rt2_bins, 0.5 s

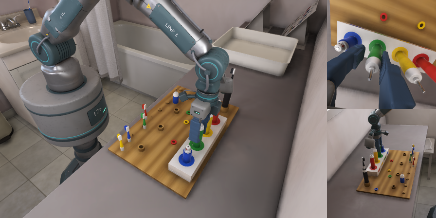R 657 -118 117, 0 -1 -100, 30 95 -1, 38. Camera 666 -603 616, -21 73 -65, 96 28 0

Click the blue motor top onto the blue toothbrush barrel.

0 129 131 153 128 128 128 147
